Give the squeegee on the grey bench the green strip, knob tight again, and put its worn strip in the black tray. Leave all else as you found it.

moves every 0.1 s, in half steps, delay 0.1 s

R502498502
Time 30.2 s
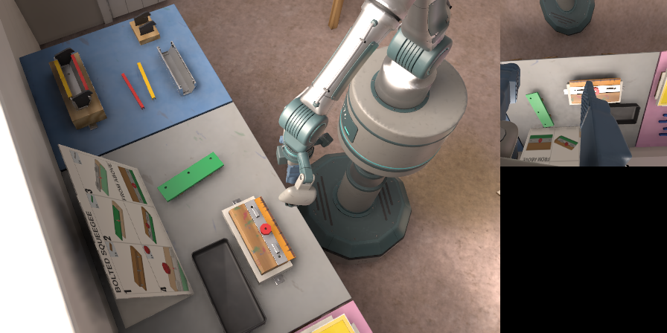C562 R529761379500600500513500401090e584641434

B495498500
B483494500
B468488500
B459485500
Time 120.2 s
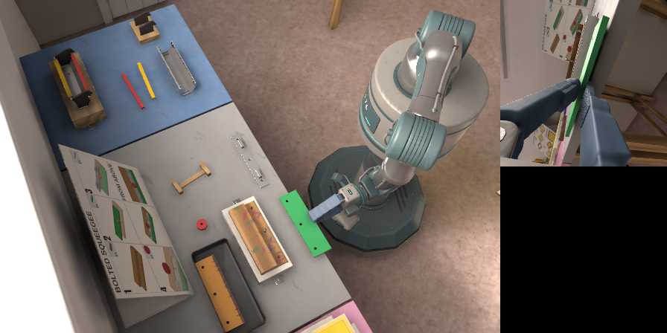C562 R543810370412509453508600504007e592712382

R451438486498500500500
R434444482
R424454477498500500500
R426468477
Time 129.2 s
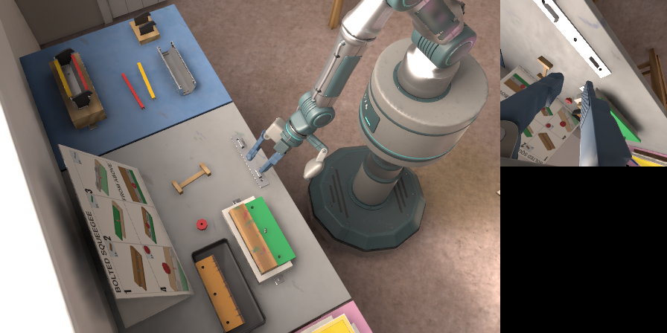C562 R507797409455587480574523436034e574656442

R464526584501546438500
R471532579507544440500
R478536570512536449500
R484532551511528461500
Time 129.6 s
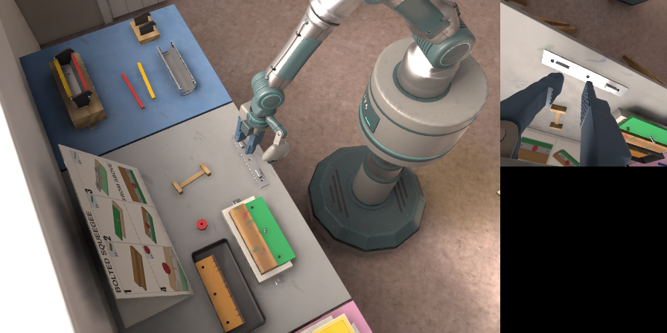C562 R500803426490599491554498416034e562664449

R490526531507518475500
R496518518506508487500
R501508508504502496500
R502502502
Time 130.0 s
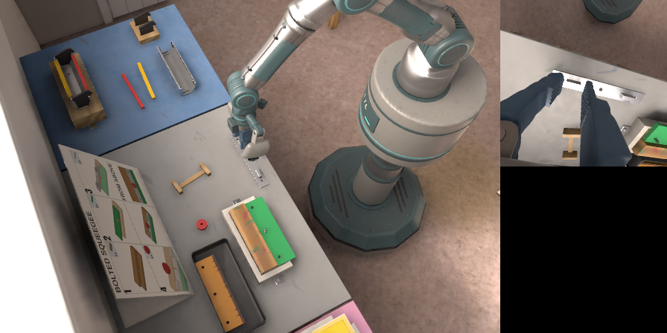C562 R498808430502600496547495412034e556670450

hold
hold
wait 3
R502500500
R502504502
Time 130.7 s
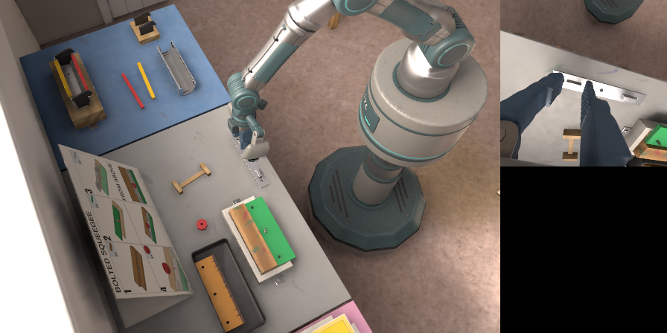C562 R498808430502600496547496412034e556670450

R500510502
R500516502
R500518504
R500514504
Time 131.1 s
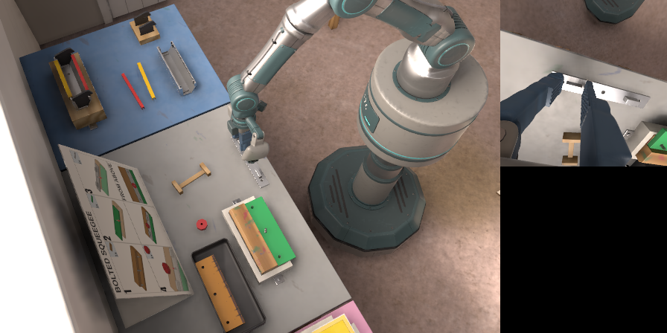C562 R498812430502600496547496412034e554672450

R500508504
hold
hold
R502498502500500500466
hold
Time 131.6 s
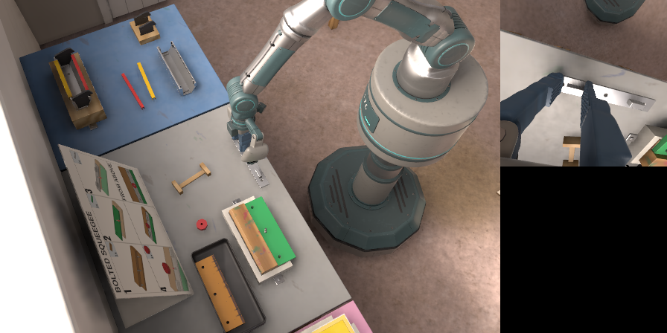C562 R498813431502600496547496412034e553673450

hold
hold
hold
hold
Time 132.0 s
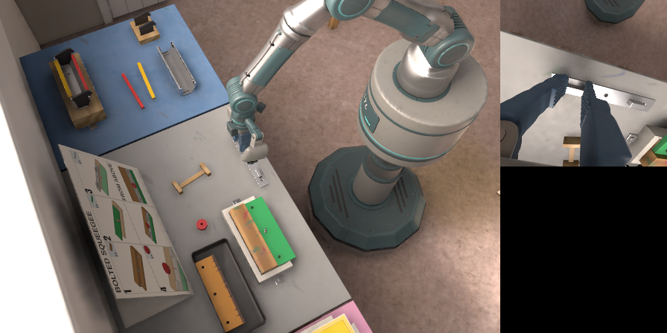C562 R498813431502600496547495412027e553673450

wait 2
R502490500
R504480496
R506458485
R507440471500502500500
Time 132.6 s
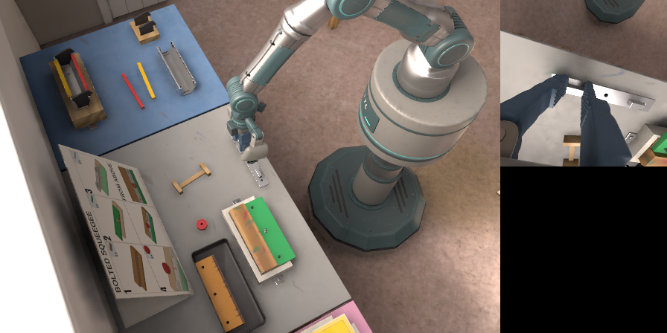C562 R498811430502600496547496412027e555671449

R510428449498504502500
R515426425
R517436405498500502500
R519450391498498502500
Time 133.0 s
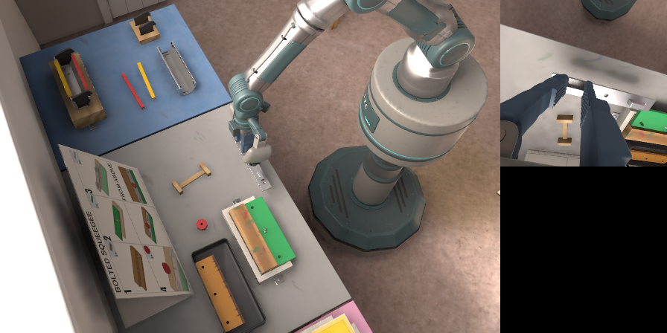C562 R500796418500600496545496411027e564664444

R522466384498496502500
R524478380498494500500
R524494380
R522506384
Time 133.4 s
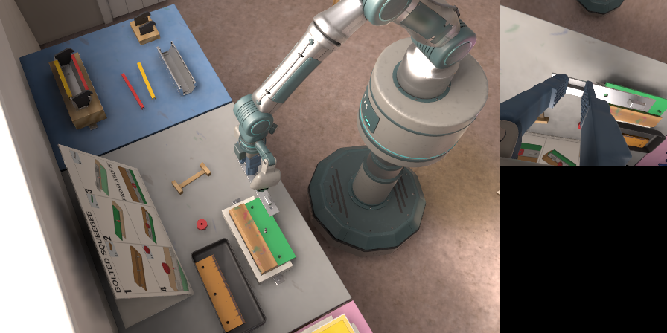C562 R504791393500600496548496412027e568666432

R520516400498502498500
R518520417498502498500
R512520445498502498500
R508514469498502498500
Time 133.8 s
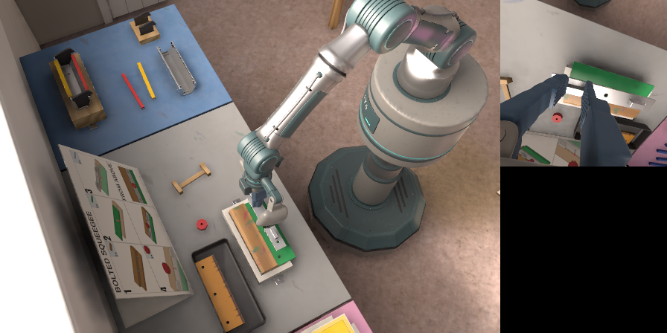C562 R508795373501600496547496412027e568673422

R505506489
R504500498
hold
hold
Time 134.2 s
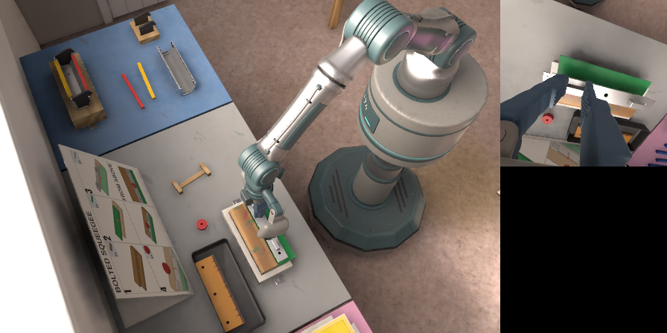C562 R509796370502600495546495411027e567674421

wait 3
R502498502
R502500502
R502504502
R504508502500500502500
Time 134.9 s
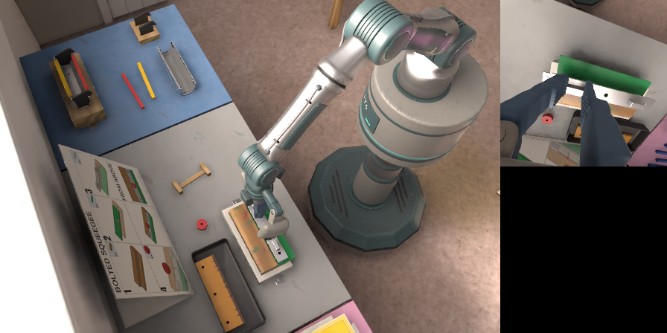C562 R509797370502600496546495411027e567675421

R504512502
R504514502
R502518502
R502518502
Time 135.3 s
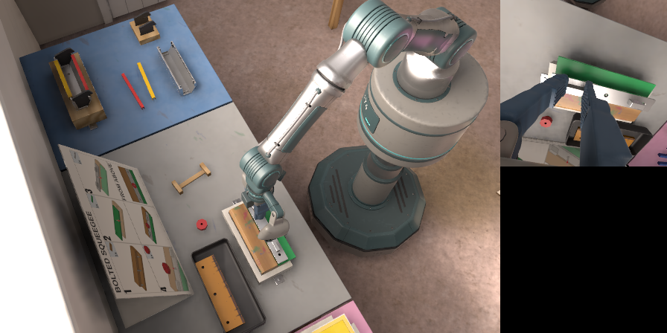C562 R509801370501600496546496411027e567676420

R502514502
R502506502
hold
R502496502
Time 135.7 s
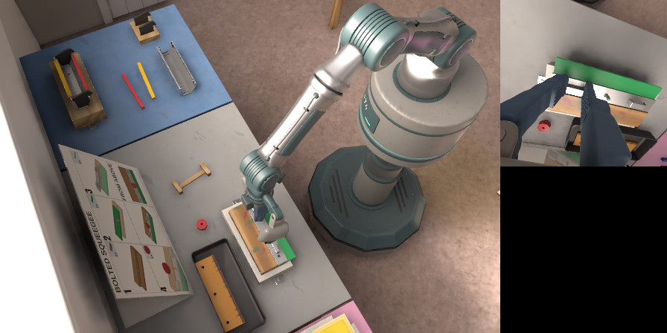C562 R509803370501600496546496411027e566678419

hold
hold
hold
R502496502500500500510
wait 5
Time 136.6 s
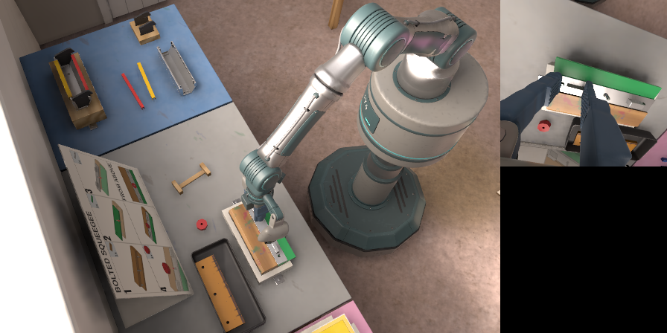C562 R509803370501600496546496411037e566678419

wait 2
R504496498
R505492495
R505488495
R502482498500498500500
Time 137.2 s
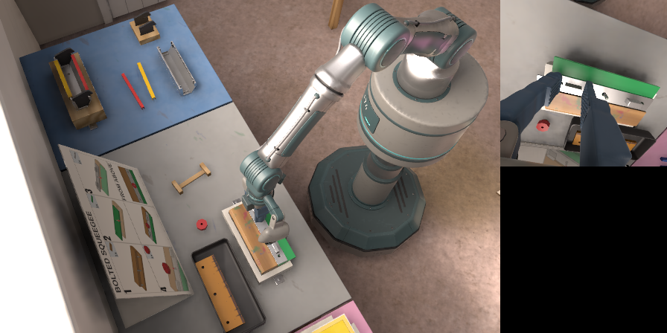C562 R509802369501600496546496411037e566678419

R496472502500488500500
R488462503500476500505
R470462503500454502500
R449470502502430502500
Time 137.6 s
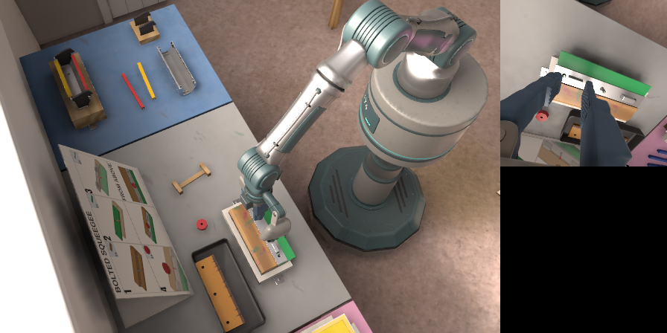C562 R506796369501600496562496421037e566676420

R425486501502412504500
R407504501502402504500
R401522501502398504500
R403534501502400504500
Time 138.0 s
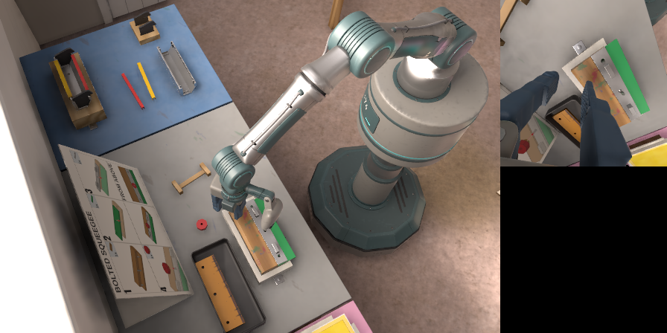C562 R488796369501600498597498478042e557689419

R421542501502414504500
R441544503502432504500
R466536502502456504500
R482524502500476502500
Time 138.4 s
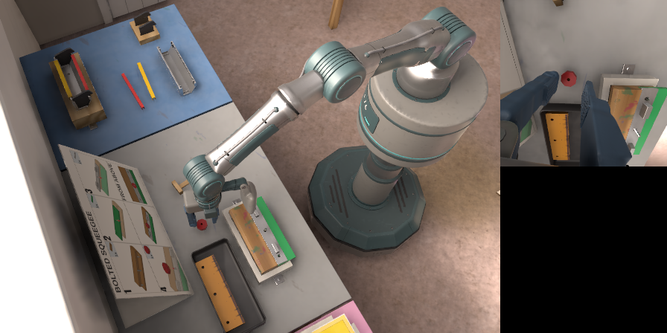C562 R475805369500600500596500528042e550708418

R494512501
hold
hold
hold
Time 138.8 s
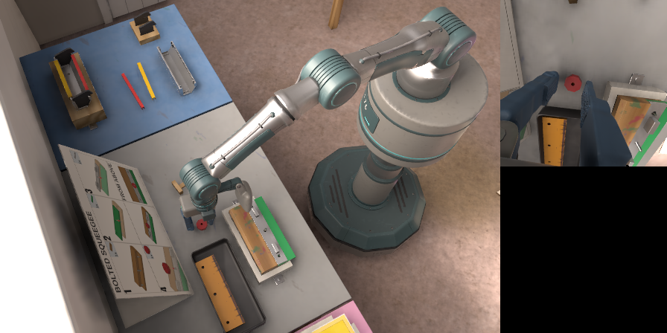C562 R474807369500600500595500532042e549710418

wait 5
R504494502
hold
hold
hold
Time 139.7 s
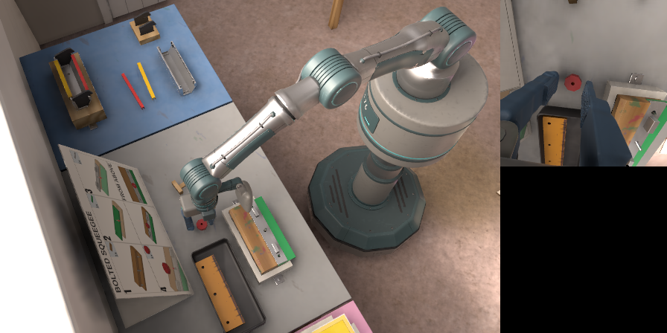C562 R474807368500600500595500531042e549710418

R504502502
R502506502
R500512502
R500516502
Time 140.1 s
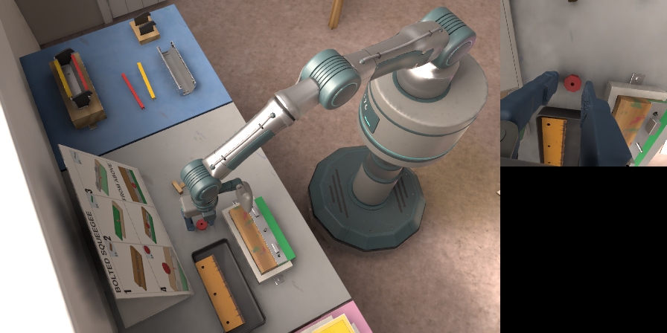C562 R474809368500600500595500531042e549711418

R500520502502500500500
R498516502
R500510500
R500504502
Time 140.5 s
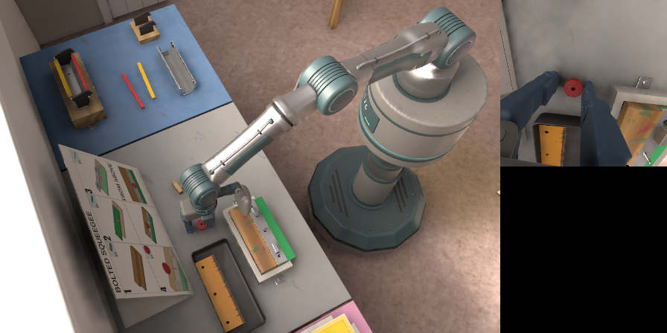C562 R473813368500600501595500531042e548716417

hold
hold
R504496502498500500460
R504496502498500500460
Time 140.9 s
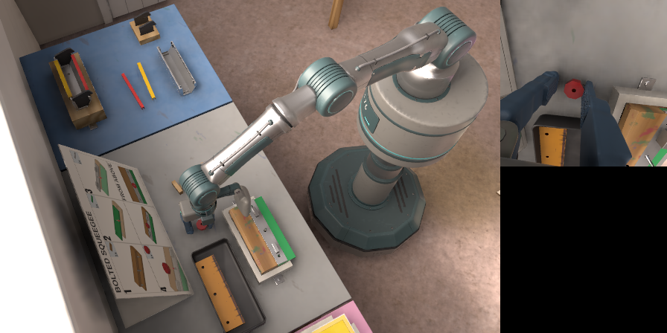C562 R473813368500600500595500531042e548716417

R502496502500500500460
R502498502500500502468
R504498502
R504496504500500500500
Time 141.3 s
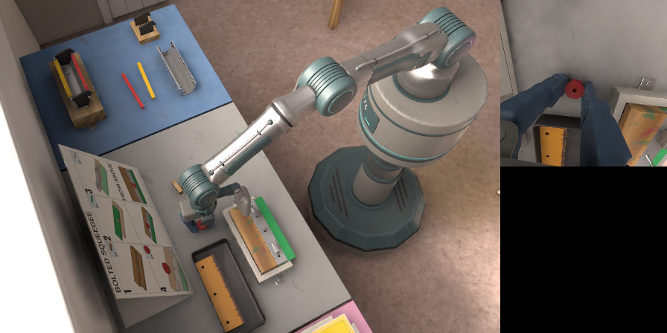C562 R473813368500600500595500531028e548716417

hold
hold
hold
R504490502
R506482503500496500500
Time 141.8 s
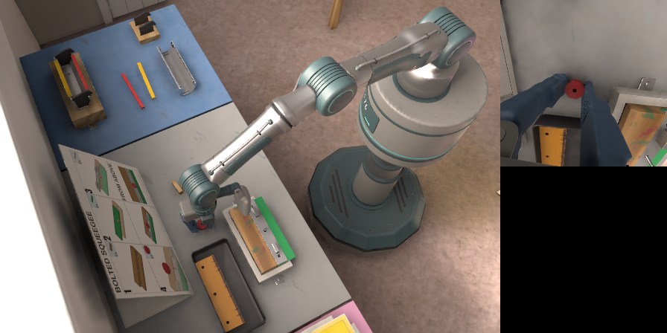C562 R473813368500600500595500531028e548716417

R510468501500486500500
R518454500500472502500
R532444498500450502500
R549440498500430500500
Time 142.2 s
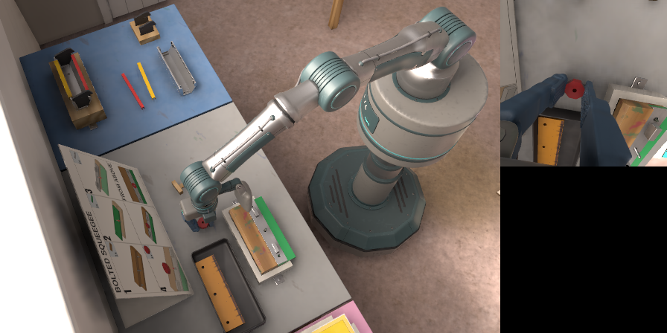C562 R475807368499600500589501545028e551706418

R565446495500414500500
R577454493500406498500
R588466492502402498500
R592476490502400498500
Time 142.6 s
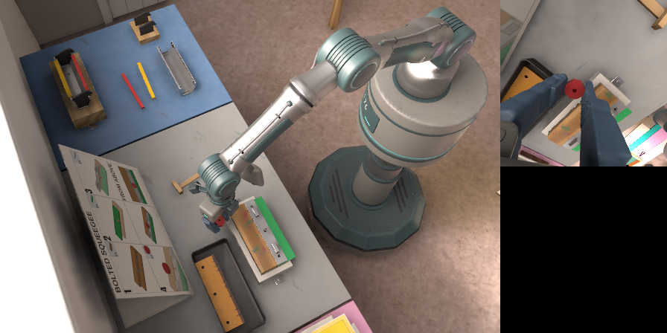C562 R488797366499600499545501589028e560688417

R588486492502402498500
R579494493502406498500
R565502495500418498500
R551508498500436500500
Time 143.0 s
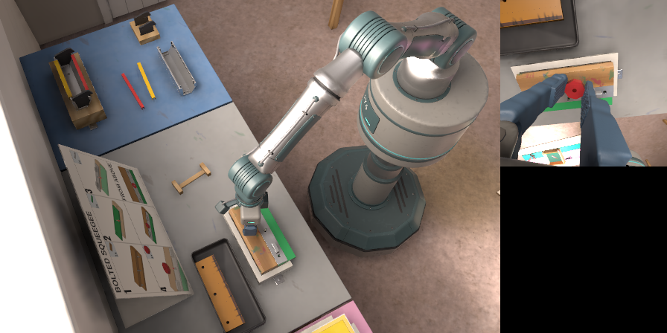C562 R506795364500600501477499597028e568678416

R532510500500458500500
R520508500500478500500
R508502501498492500500
hold
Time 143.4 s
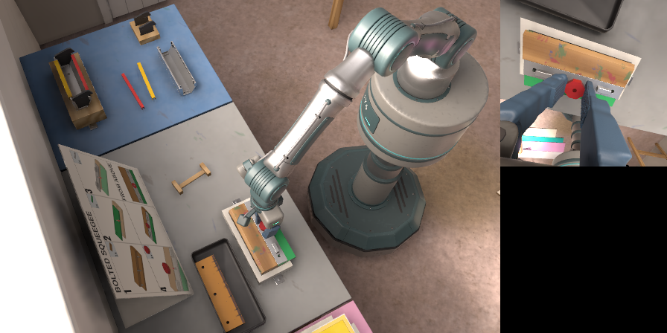C562 R512797363500600501452499588028e570677416

R502496502500500500500
hold
hold
hold
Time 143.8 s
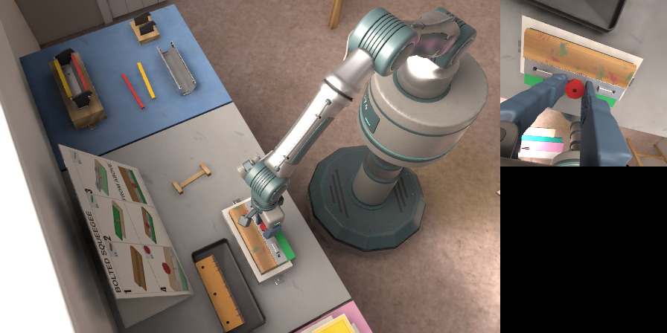C562 R512797363500600500452500588028e570677415

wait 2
R502498502
R502500502
R502502500498500500500
R502504500
R502506502
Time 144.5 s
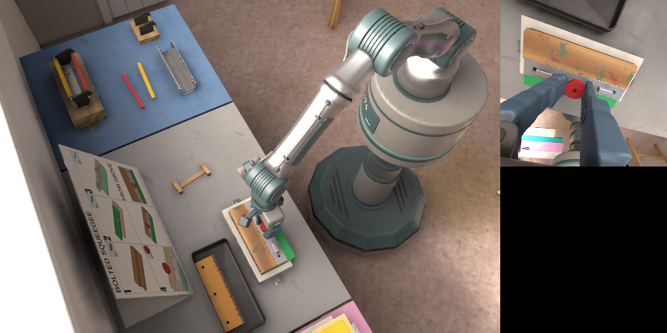C562 R512798363500600500452500588028e569678415

R502506502
hold
hold
hold
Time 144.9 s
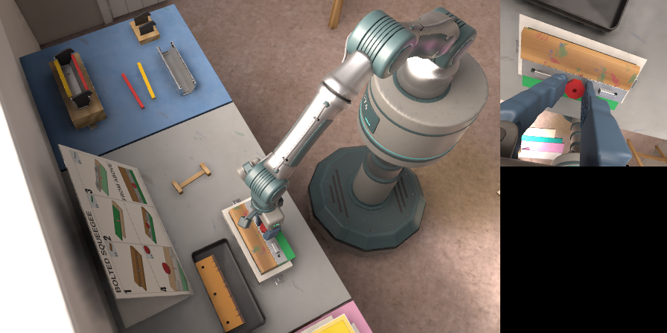C562 R512800363500600500452500588028e569678415

hold
R502504502
R502510502
R502508502
R504502502500506500500
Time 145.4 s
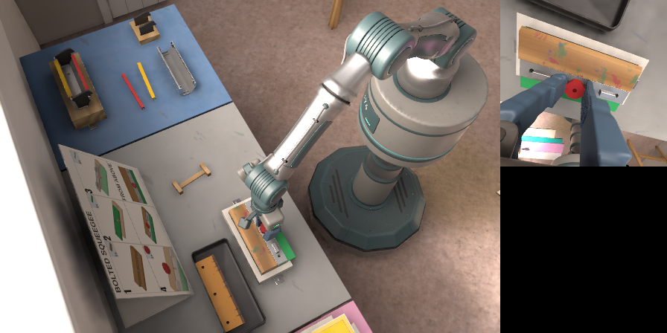C562 R512801363500600500452500588028e569679415

R507498505498544500500
R513498508500588500500
R515498506500610500500
R516498502498612498500
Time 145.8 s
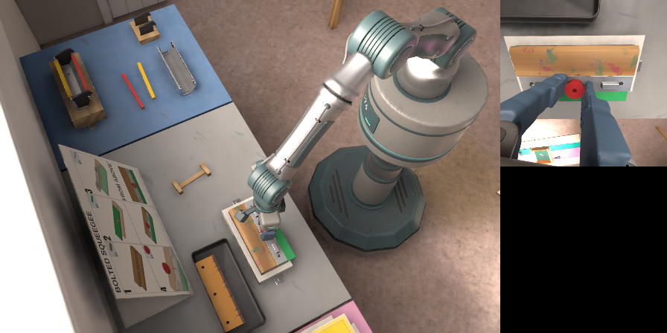C562 R513801363500600500502500600028e569678415

R516498498498612498500
R515498496500614498500
R515498494498614500500
R511498491498614500500
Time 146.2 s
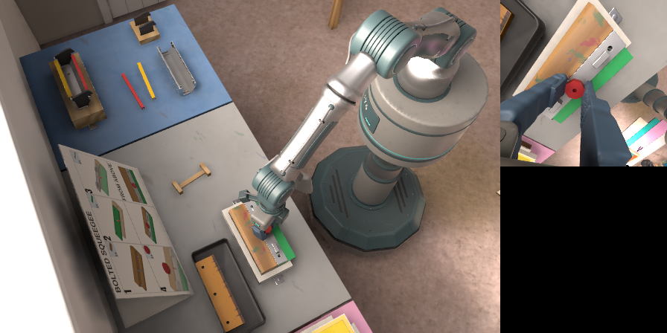C562 R516801362500600500575500567028e571677414

R509498489498612498500
R506498487498612498500
R504498486498614500500
R500498486498614500500
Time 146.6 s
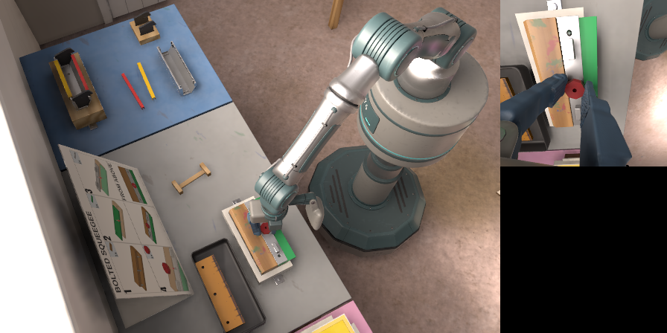C562 R517801360500600500600500491028e571678413

R497498488498612500500
R495498489498612500500
R491498491498614500500
R489498493498614500500
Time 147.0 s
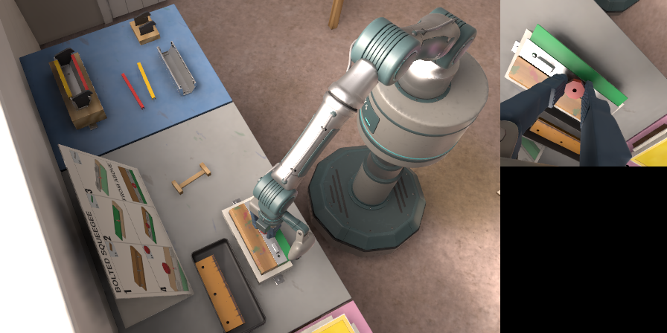C562 R516801357500600500561500421028e571680411

R489498495500614500500
R488498499500612500500
R488498501498612500500
R487498505500614500500
